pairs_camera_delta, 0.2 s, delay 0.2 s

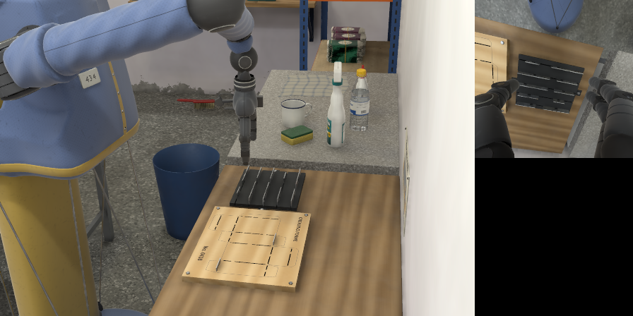R 28 -37 1886, 4 89 45, 6 -45 89, 129, tips 0 -77 177, 15 75 178, -15 75 178. Base. Camera 936, -4 -90 -44

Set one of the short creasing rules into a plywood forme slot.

position x=-6 y=+21 z=-6 rotation rx=+0.5 ry=-14.9 rz=-7.3 grip=-28 thumb thumb_x=+0 thumb_y=+11 thumb_z=+0 index index_x=+0 index_y=-19 index_z=+0 middle middle_x=+0 middle_y=-19 middle_z=+0 | base forward=+0 left=+0 turn_left=+0.0
